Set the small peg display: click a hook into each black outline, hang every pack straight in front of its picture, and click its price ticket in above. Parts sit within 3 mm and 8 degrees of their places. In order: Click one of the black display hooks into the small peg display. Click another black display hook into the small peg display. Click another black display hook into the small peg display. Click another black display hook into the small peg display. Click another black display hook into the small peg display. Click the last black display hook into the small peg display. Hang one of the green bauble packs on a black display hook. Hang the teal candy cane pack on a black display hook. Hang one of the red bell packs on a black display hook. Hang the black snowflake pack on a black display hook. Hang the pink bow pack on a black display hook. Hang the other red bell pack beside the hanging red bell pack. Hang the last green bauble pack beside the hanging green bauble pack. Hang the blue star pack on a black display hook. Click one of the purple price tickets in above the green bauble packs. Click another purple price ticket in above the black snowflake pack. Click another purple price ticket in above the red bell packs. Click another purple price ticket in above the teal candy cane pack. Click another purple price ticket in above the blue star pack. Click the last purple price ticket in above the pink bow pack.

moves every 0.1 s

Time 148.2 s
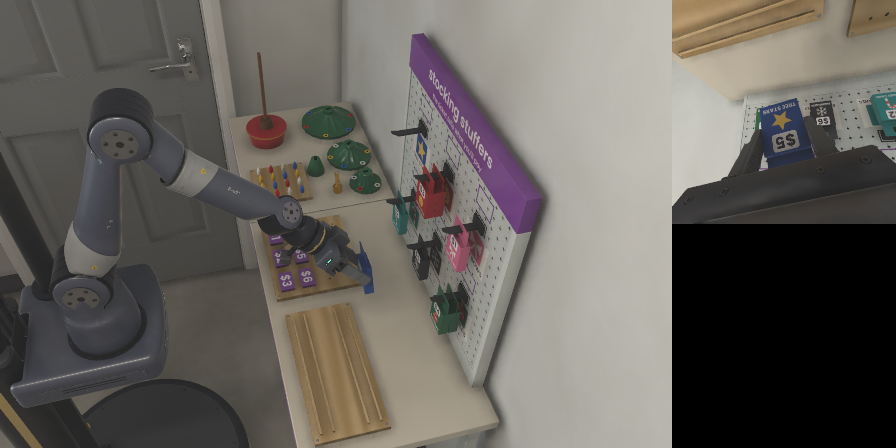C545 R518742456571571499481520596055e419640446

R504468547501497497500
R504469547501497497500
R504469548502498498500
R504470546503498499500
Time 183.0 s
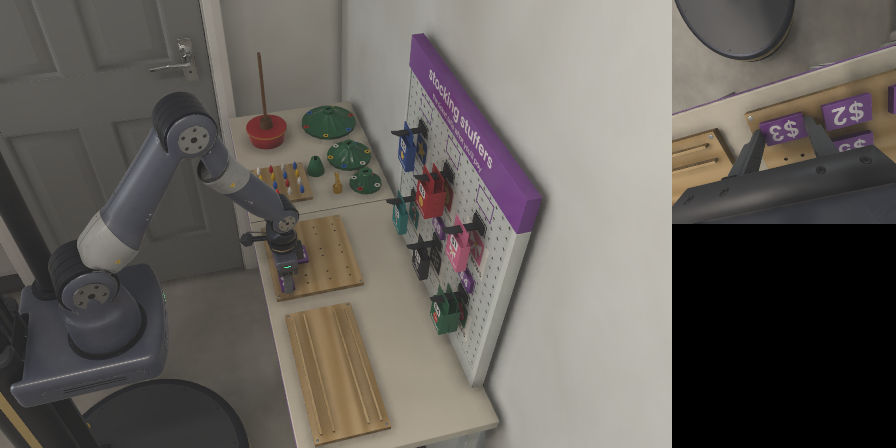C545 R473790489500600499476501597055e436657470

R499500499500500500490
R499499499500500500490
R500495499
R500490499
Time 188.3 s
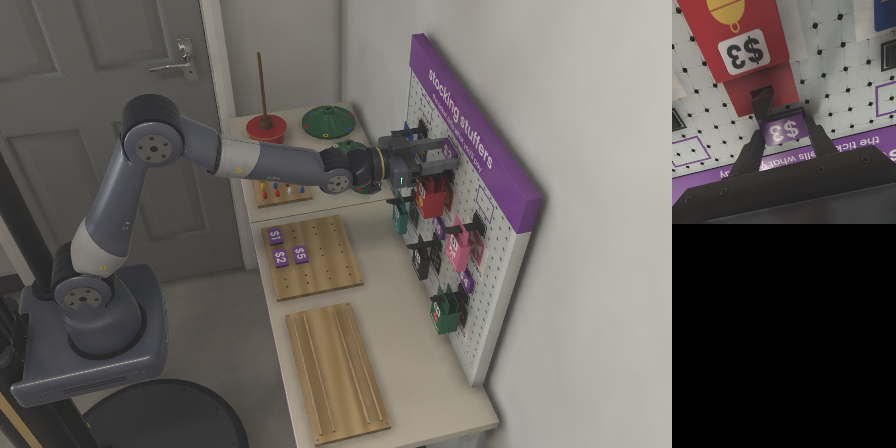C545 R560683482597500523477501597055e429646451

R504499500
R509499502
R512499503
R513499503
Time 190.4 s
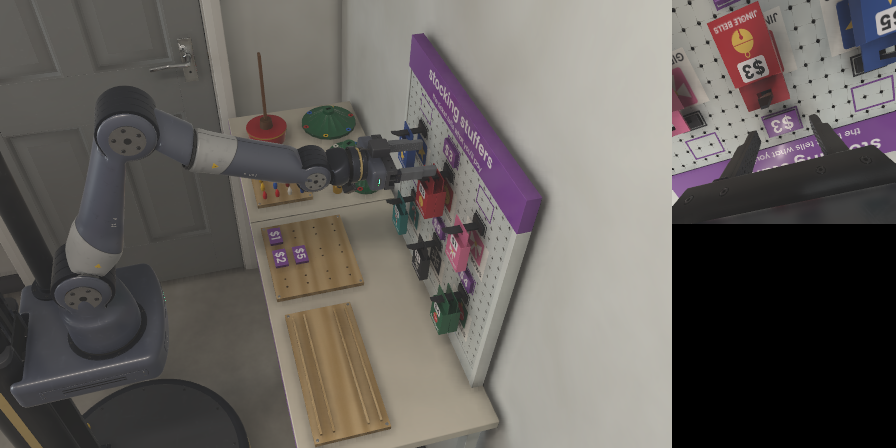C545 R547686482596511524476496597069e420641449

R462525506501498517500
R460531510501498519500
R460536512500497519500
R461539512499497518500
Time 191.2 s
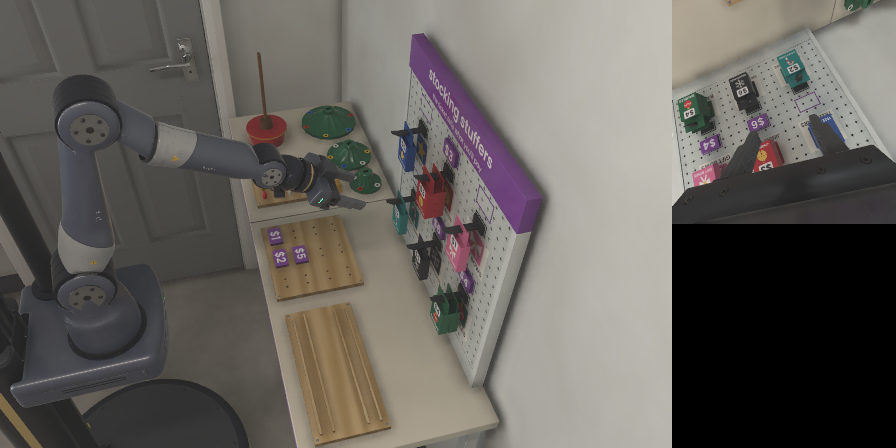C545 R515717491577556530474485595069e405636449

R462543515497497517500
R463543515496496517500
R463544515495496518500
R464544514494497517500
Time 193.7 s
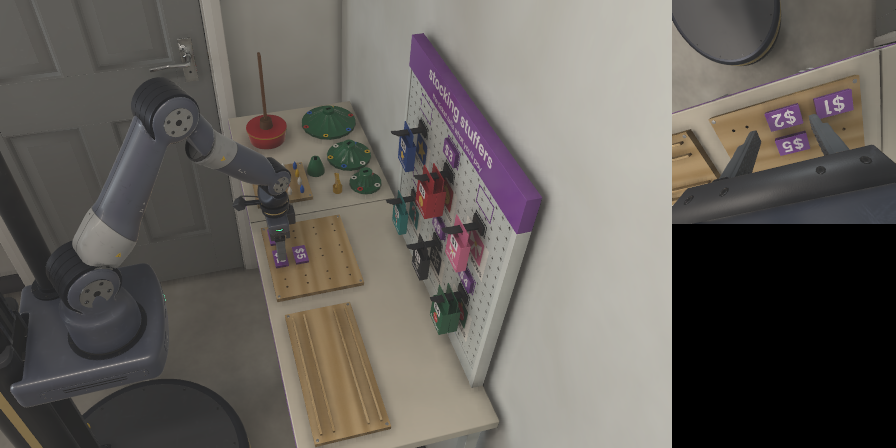C545 R467780509500600499476501597069e427654477

R501513499
R501519499
R500520499
R499516499501500500500
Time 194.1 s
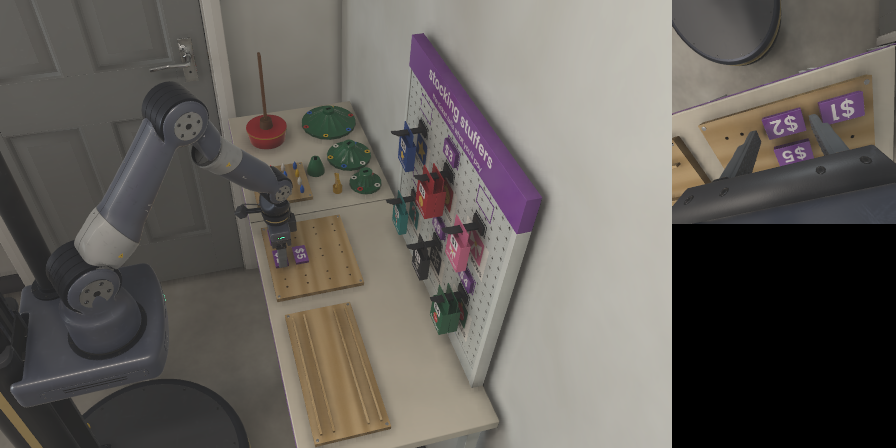C545 R468787509500600499476501597069e431658480

R500509499
hold
hold
R499499499500500500460
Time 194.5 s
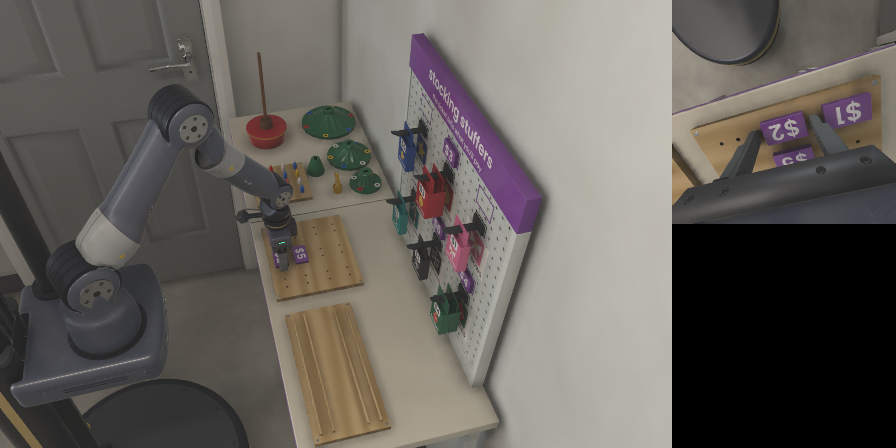C545 R468790509500600500476500597069e432660480

R499499499500500500460
R499499499500500500460
R499499499500500500460
R500499499500500500490
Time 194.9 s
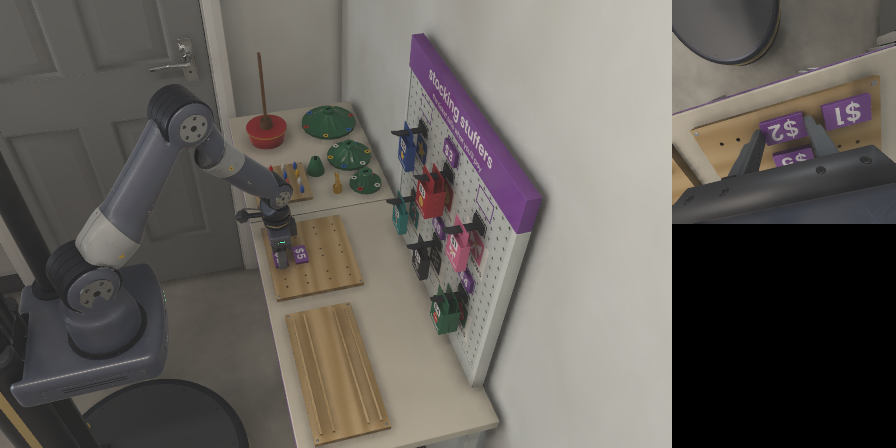C545 R468790509500600500476500597055e432660481

R500499499500500500490
R500499499500500500490
R499495499
R500490499
R501482500502500499500
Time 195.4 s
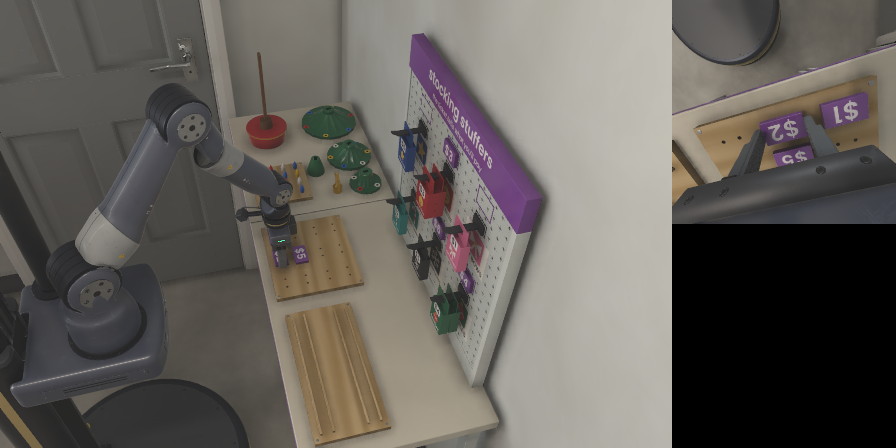C545 R468788509500600500476500597055e431658480

R502476500503499497500
R505475501506499494500
R509476502509499491500
R515477503511499488500
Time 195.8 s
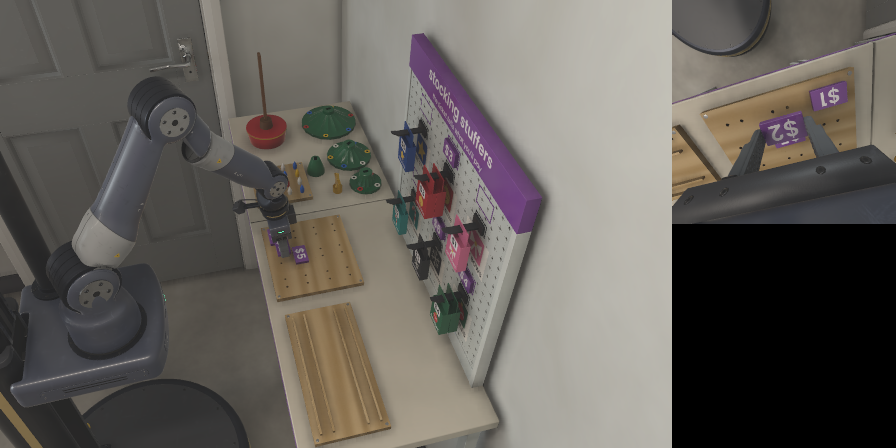C545 R470777509509599509474494596055e425651474

R519477504512499486500
R524476504511499485500
R528476504510500484500
R531476505510501484500
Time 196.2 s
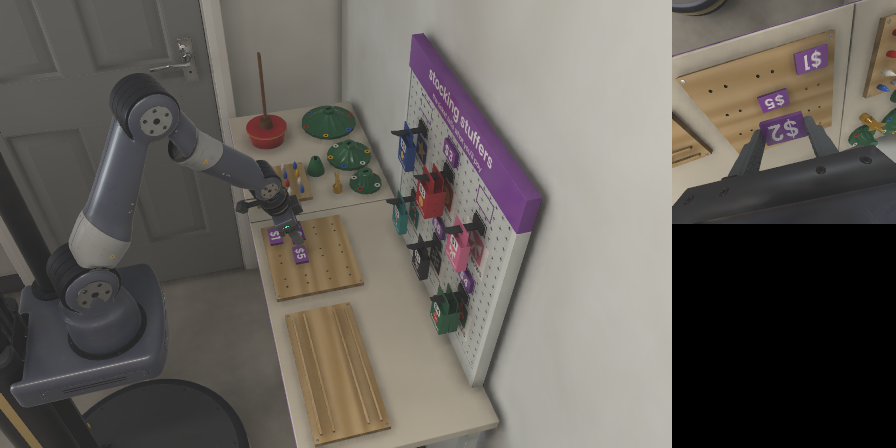C545 R481767512530592525471484594055e421646468

R534474505509501483500
R536474504508501482500
R537474504508501483500
R539474504507502482500
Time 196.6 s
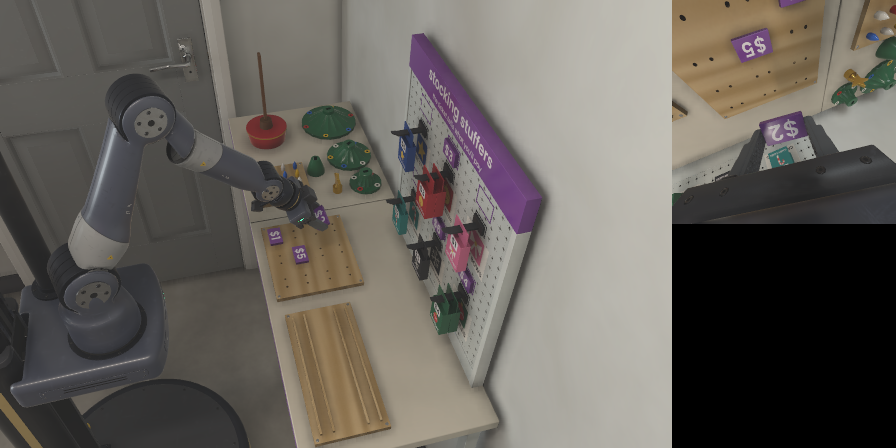C545 R496756514552578535467480592055e421645465

R540474504506502482500
R540475504506503482500
R540476503505503482500
R539477502504503481500
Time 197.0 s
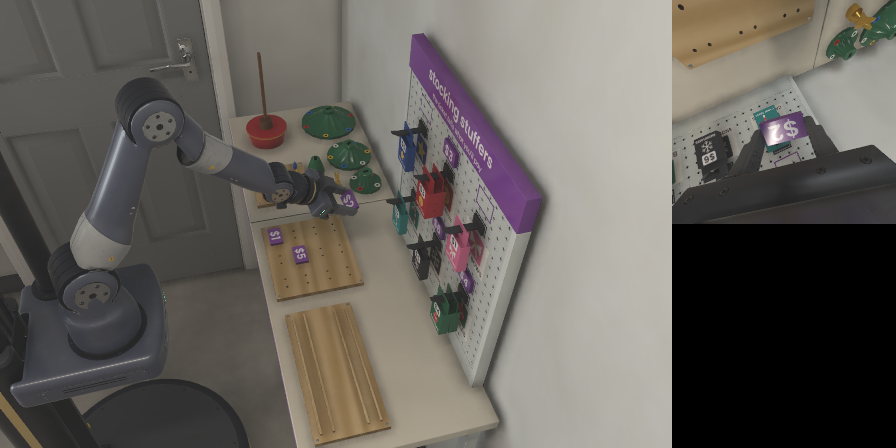C545 R514746516572558539466481592055e425647466

R539478502503504481500
R538480502502504481500
R535482502502504481500
R533484502502505481500
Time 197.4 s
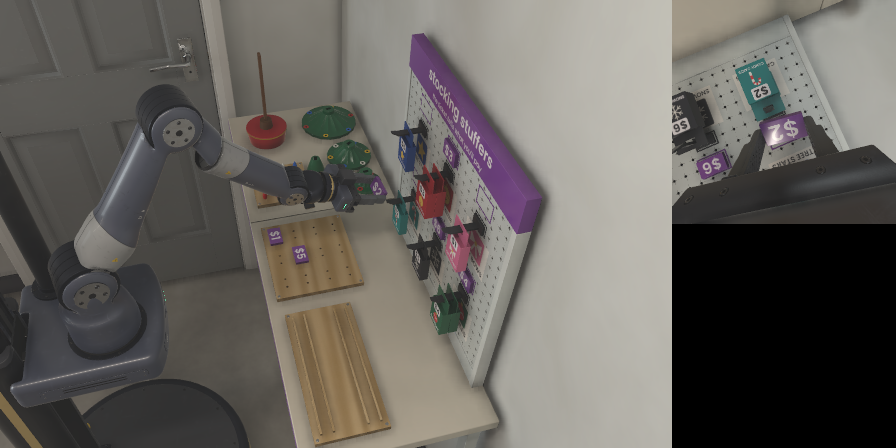C545 R531737517587534536466488593055e432653469

R530487501501505482500
R525492501500506482500
R521495500499506483500
R517499500498505486500
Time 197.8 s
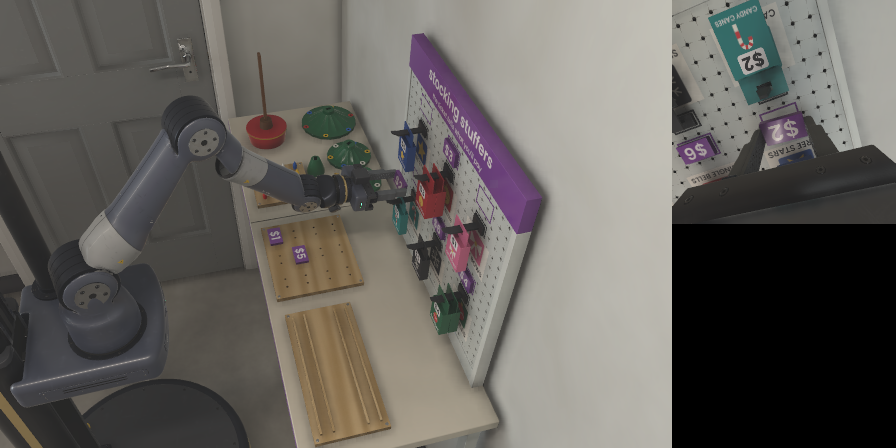C545 R543734518595510528472496596055e440663474

R513500500499504490500
R508500501499503494500
R505500501
R502499500
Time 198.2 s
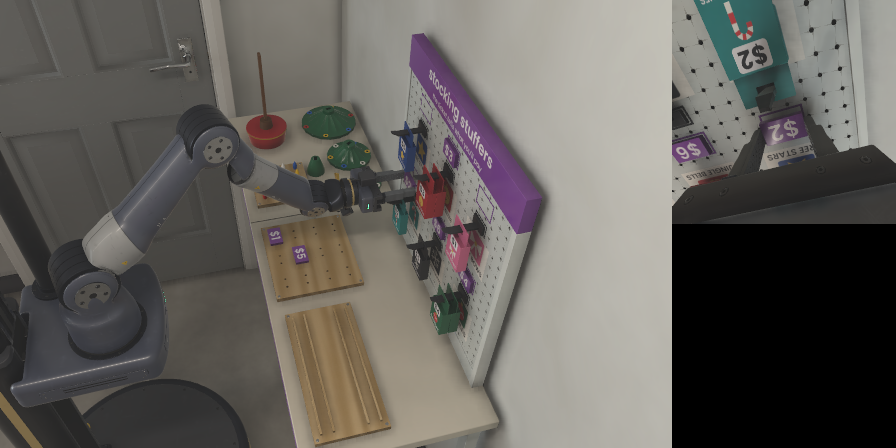C545 R547734519597500524476501597055e444669477

hold
hold
R502499499
R505499499
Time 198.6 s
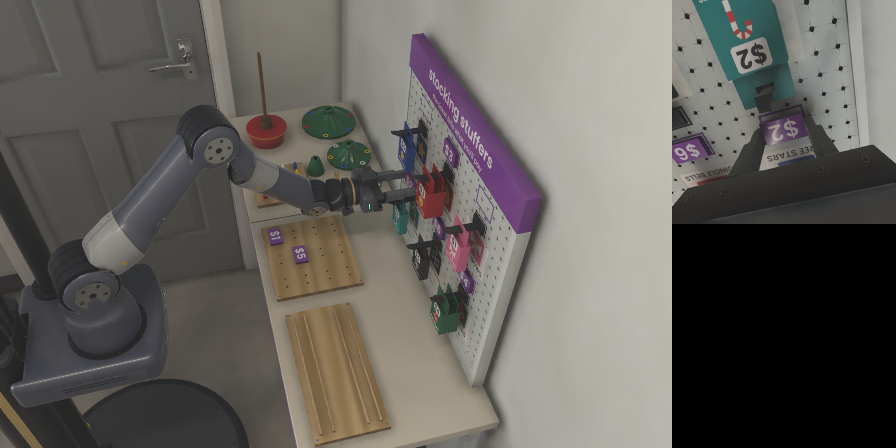C545 R548734519597501524476501597055e444669477

R506499500
R505499500
R503498499
R501498499
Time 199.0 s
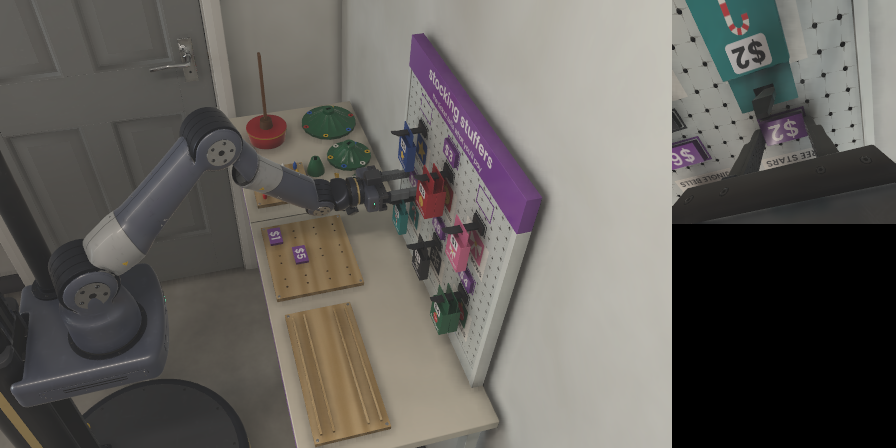C545 R550734519597501524476501597055e445670477

hold
hold
R505499500
R510499501
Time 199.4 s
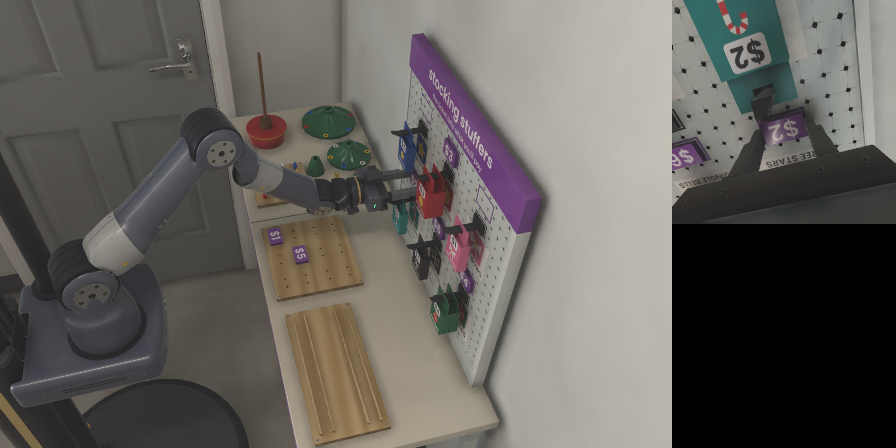C545 R551734520597501524476501597055e445670477

R513499502
R514499502
R510499501
R505498500
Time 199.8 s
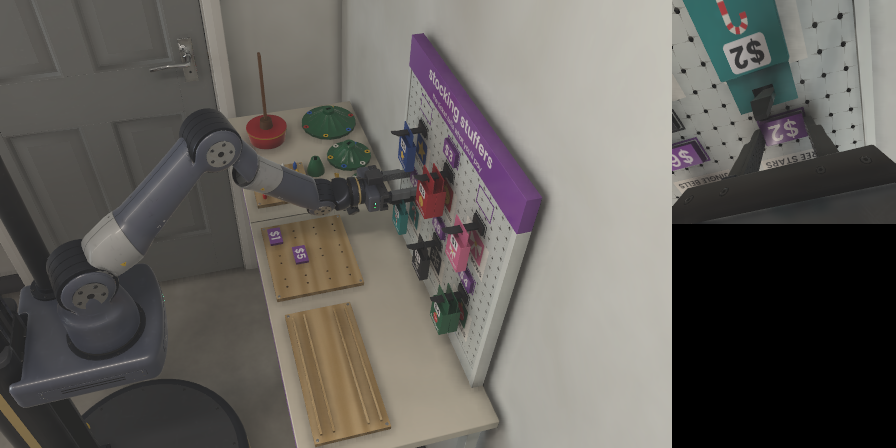C545 R551734520597501524476501597055e445671478

R501498499
R498498498
R498498498
hold
hold
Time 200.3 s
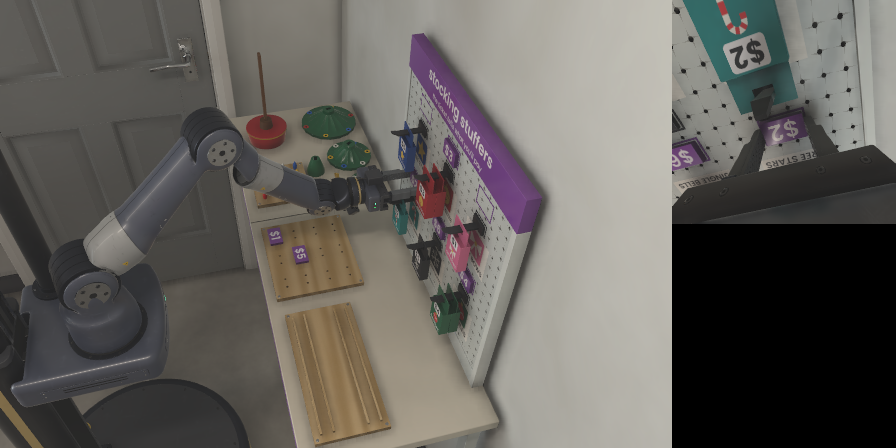C545 R551734520597501524476501597055e445670477

R499499498501500500514
R498499498
R494499497
R489499497500499501500
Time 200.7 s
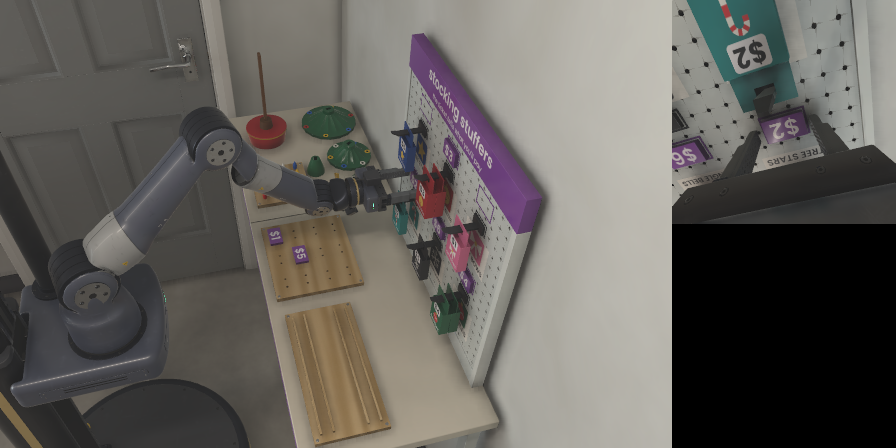C545 R549734519597501524476500597069e445670477

R484500496500498504500
R480502496500497507500
R479505497501496511500
R479508497501495515500
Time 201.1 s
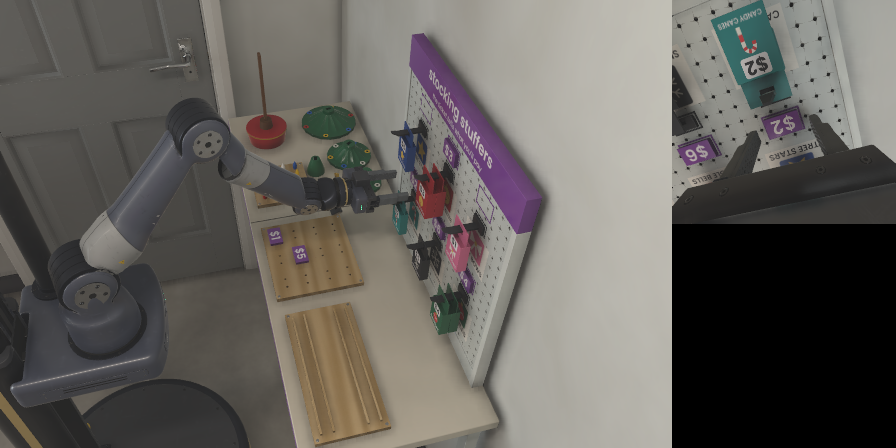C545 R541736518595514529471496596069e440663475

R478511497500495517500
R476513498499495518500
R474516498499495518500
R472517497499495518500
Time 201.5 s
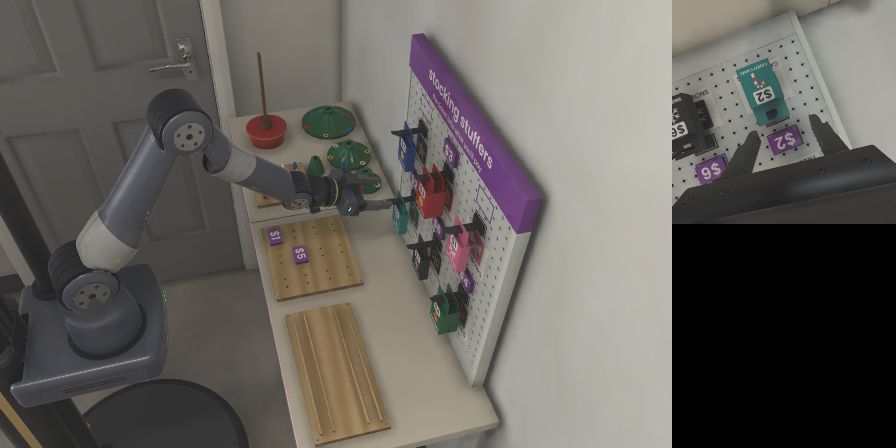C545 R530743517585538536466488593069e434656470

R470518497498496519500
R469519497497497518500
R467520498497497518500
R467521498496497518500
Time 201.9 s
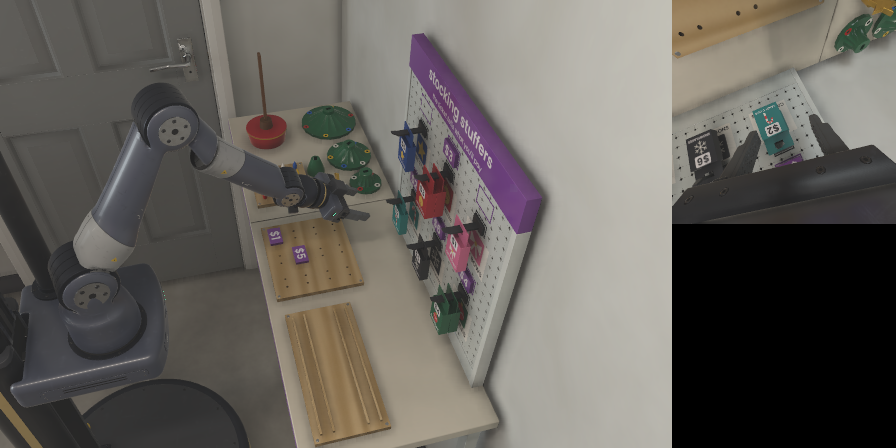C545 R517751516570561537466483592069e429651468

R466521497495497518500
R467521497495497518500
R467522497494498518500
R467522496493499518500
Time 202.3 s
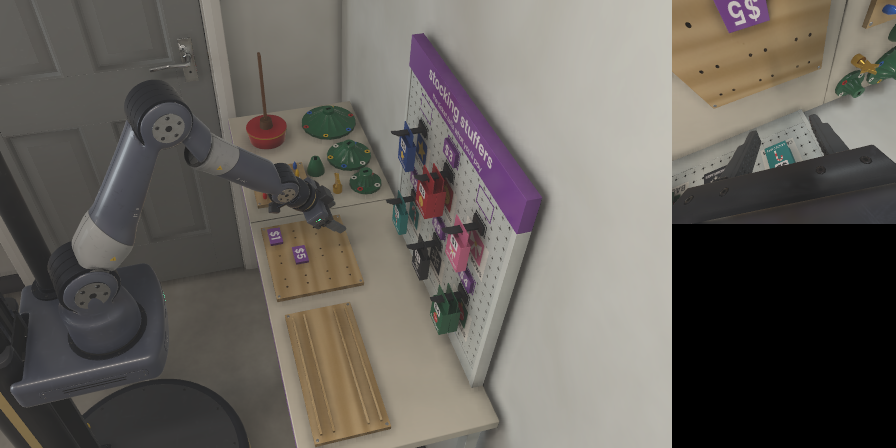C545 R502761515549580533468482593069e427649467

R468522496492499517500
R471520496492499517500
R473520496492500517500
R474519496491500516500
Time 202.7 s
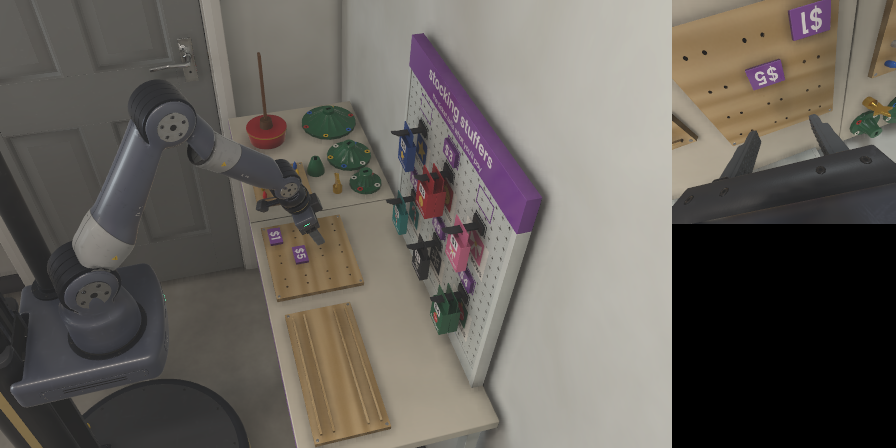C545 R490770514527594522471486595069e428651470

R476518495490500515500
R480516495489501515500
R484515496489501514500
R488512496490501511500
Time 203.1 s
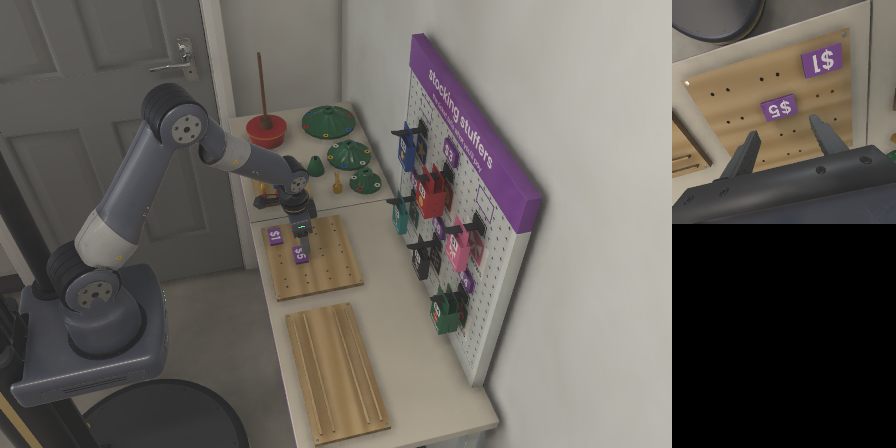C545 R482778512507600507474495597069e431656475

R492507496492501508500
R495504497495501505500
R498501499498501502500
hold
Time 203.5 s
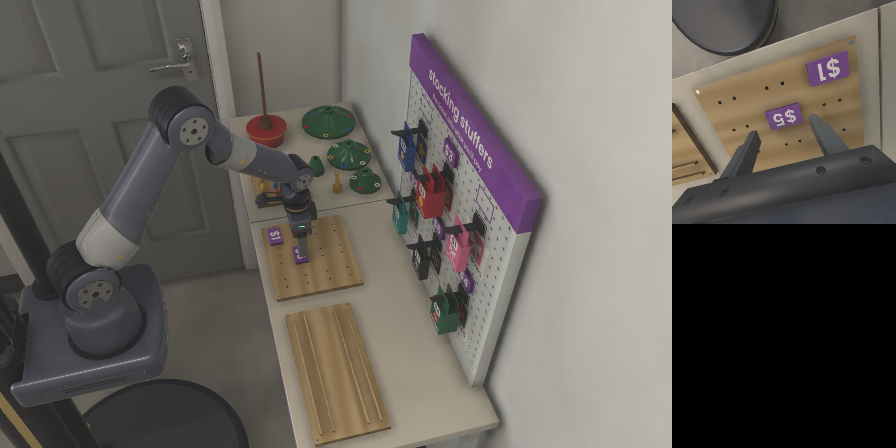C545 R480779512500600500476500597069e433659478

hold
hold
R500506499
R499513499
R499520499
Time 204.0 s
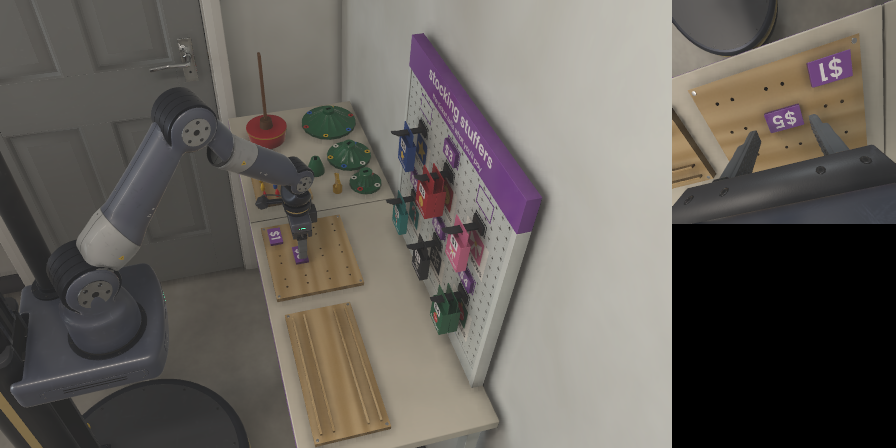C545 R480782512500600500476500597069e434660479

R499522500
R499517500500500500500
R499509499
R500502499
